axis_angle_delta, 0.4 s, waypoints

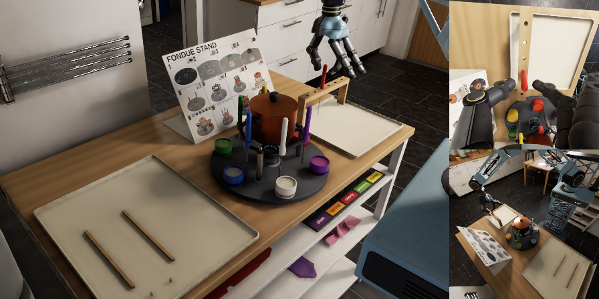R 655 -532 196, -5 0 -100, -99 11 5, 33, tips 0 -30 176, 30 122 159, 0 27 178, -30 125 157. Camera 71 637 727, 55 -61 -57, -74 -67 0

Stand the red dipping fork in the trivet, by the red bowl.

position: -0.1 0.0 0.0; rotation: -0.65 -0.76 -0.08 0.1; gripper: 2.6; thumb: 0.0 0.6 0.0; index: 0.0 0.3 -0.3; middle: 0.0 -0.5 0.0; ring: 0.0 0.0 0.0
